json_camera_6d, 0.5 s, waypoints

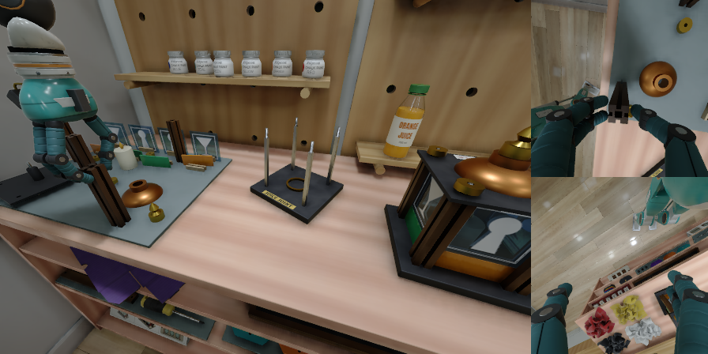R 345 50 -212, 0 85 53, -71 -38 60, 126, tips 0 -75 146, 12 74 147, -12 74 147. L -312 -15 353, -1 87 49, 19 -48 86, 30, tips 0 24 145, 12 -23 147, -12 -23 147. Base. Head 45 32. Camera 317, 0 -85 -53
{"right": {"position": [0.345, 0.050, -0.212], "rotation": [-0.706, 0.376, -0.601, -0.709, -0.375, 0.598], "gripper": 0.126, "thumb": [0.000, -0.075, 0.146], "index": [0.012, 0.074, 0.147], "middle": [-0.012, 0.074, 0.147]}, "left": {"position": [-0.312, -0.015, 0.353], "rotation": [-0.983, -0.095, 0.160, 0.186, -0.476, 0.860], "gripper": 0.030, "thumb": [0.000, 0.024, 0.145], "index": [0.012, -0.023, 0.147], "middle": [-0.012, -0.023, 0.147]}, "base": [0.000, 0.000, 0.000], "head": [0.785, 0.559]}

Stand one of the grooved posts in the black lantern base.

{"right": {"position": [0.345, 0.050, -0.212], "rotation": [-0.705, 0.376, -0.601, -0.709, -0.375, 0.597], "gripper": 0.126, "thumb": [0.000, -0.075, 0.146], "index": [0.012, 0.074, 0.147], "middle": [-0.012, 0.074, 0.147]}, "left": {"position": [-0.312, -0.016, 0.353], "rotation": [-0.983, -0.095, 0.160, 0.186, -0.476, 0.859], "gripper": 0.008, "thumb": [0.000, 0.015, 0.144], "index": [0.012, -0.015, 0.145], "middle": [-0.012, -0.015, 0.145]}, "base": [0.000, 0.000, 0.000], "head": [0.783, 0.559]}
